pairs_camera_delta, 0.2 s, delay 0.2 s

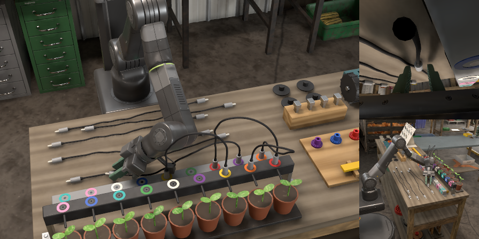R -183 149 1364, -69 47 55, -13 67 -73, 30. Base. Camera 1056, -1 -73 -68

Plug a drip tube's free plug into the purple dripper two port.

position x=+0 y=+3 z=+4 rotation rx=+0.0 ry=-0.2 rz=+0.1 | base forward=+0 left=+0 turn_left=+0.0
